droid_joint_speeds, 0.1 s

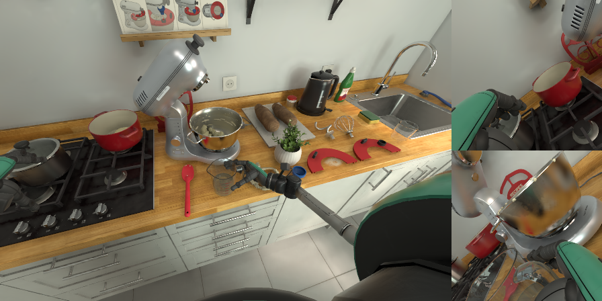R joints -2 32 -11 78 133 -41 -25, 468 -194 987, 15 98 -15, 99 -15 1, 96, tips 15 -12 123, 21 106 124, 4 106 125, -12 107 122, -28 104 102. L joints -8 50 9 128 34 -53 23, 479 305 1165, 43 -5 -90, -90 8 -43, 96, tips 15 12 123, 21 -106 124, 4 -106 125, -13 -107 122, -28 -104 102. Torso joints 450. Base. Head -21 43. Camera 78 -29 1514, 68 -25 -69, -35 -94 0

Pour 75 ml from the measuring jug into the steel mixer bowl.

[0.04, -0.06, -0.07, 0.01, -0.03, 0.08, -0.01, 0.00, 0.000, 0.000, 0.000, 0.000, 0.000, 0.000, 0.000, 0.000, 0.000, 0.000, 0.000, 0.000, 0.000, 0.000, 0.000, -0.01, 0.00, 0.00, 0.00, -0.01, 0.00, 0.00, 0.00, 0.000, 0.000, 0.000, 0.000, 0.000, 0.000, 0.000, 0.000, 0.000, 0.000, 0.000, 0.000, 0.000, 0.000, 0.000, 0.002, 0.000, 0.000, 0.00, 0.00, 0.00]
